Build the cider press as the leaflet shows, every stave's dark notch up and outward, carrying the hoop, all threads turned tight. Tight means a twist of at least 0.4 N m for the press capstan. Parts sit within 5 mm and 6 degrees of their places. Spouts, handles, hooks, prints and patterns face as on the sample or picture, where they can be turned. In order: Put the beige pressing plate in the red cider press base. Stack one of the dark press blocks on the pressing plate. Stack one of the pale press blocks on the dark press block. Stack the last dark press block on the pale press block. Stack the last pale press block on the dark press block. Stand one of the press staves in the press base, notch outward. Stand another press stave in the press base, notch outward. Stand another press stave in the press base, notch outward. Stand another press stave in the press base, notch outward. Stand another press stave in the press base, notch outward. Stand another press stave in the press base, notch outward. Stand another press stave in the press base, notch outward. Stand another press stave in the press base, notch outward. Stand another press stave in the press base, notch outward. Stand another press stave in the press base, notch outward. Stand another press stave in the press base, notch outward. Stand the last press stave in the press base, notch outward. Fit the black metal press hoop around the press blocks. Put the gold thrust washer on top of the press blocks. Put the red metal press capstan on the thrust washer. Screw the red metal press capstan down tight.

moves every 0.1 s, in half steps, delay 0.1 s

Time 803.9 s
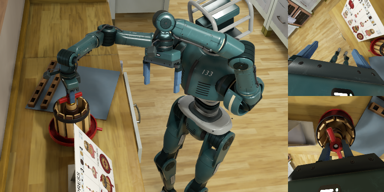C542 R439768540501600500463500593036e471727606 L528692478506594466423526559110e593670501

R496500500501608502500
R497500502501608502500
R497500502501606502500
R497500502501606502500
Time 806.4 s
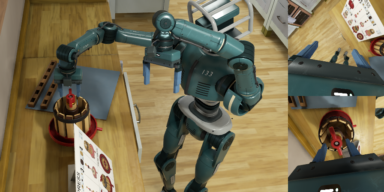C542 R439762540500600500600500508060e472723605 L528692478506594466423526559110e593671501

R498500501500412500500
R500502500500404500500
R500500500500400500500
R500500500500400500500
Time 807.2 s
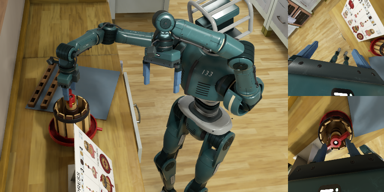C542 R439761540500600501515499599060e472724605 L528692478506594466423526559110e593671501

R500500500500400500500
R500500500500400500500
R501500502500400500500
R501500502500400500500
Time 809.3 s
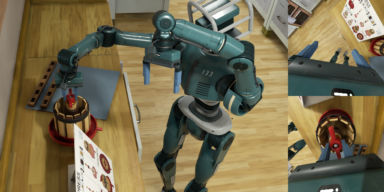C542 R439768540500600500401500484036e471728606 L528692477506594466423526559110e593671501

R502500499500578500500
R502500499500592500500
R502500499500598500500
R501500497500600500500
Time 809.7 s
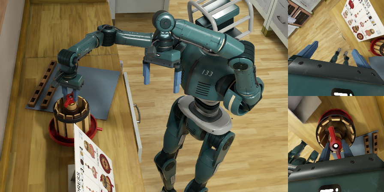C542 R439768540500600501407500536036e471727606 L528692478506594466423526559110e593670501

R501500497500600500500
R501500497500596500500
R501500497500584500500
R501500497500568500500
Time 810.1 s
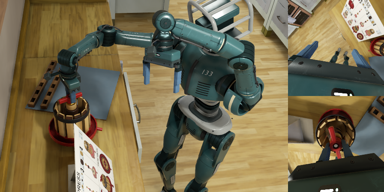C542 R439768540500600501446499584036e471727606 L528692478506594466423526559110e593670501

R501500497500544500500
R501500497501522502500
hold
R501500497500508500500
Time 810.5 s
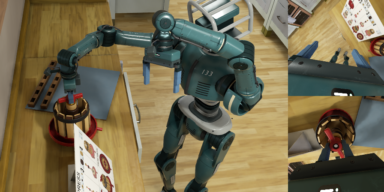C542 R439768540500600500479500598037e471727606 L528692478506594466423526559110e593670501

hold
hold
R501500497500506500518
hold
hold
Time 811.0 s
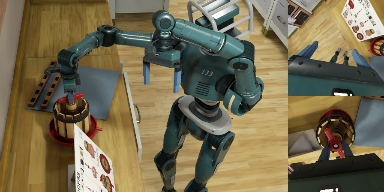C542 R439768540500600500480500598039e471727606 L528692478506594466423526559110e593670501

hold
hold
hold
hold
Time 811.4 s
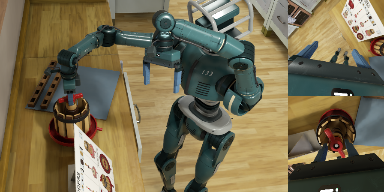C542 R439768539500600500482500598055e471727606 L528692478506594466423526559110e593670501

hold
R500488500
R500474500
R500454500
R501442502500502500500
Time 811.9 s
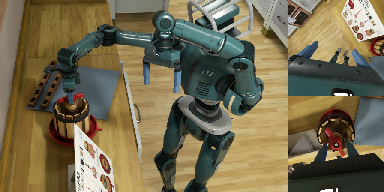C542 R439765539500600500482500598055e471726605 L528692478506594466423526559110e593670501

R498438504500510500500
R495440507500524500500
R492450514500550500500
R489462518500574500500e508468507
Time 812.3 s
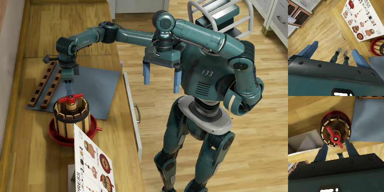C542 R439752540500600500491500600055e473720603 L528692477506594466423526559110e593670501

R486472524500586500500e507466512
R486476527500588500500e505476513
R486480527500586500500
R485482525500582500500
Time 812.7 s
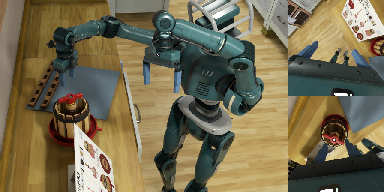C542 R436746545500600500549500587055e474714605 L528692477506594466423526559110e593670501

R486488520500566500500
R492492514500548500500
R497496506500526500500
R499498503
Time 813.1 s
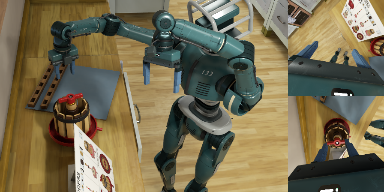C542 R434743549500600500585500553055e475713607 L528692477506594466423526559110e593671501

hold
hold
hold
hold
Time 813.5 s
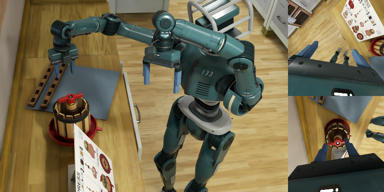C542 R433742549500600500586500550055e475713607 L528692477506594466423526559110e593671501

hold
hold
hold
hold
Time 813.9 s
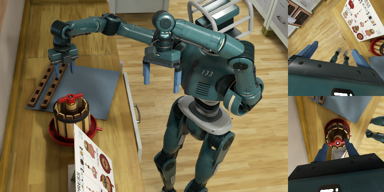C542 R433742549500600500586500551055e475713607 L528692477506594466423526559110e593671501

done
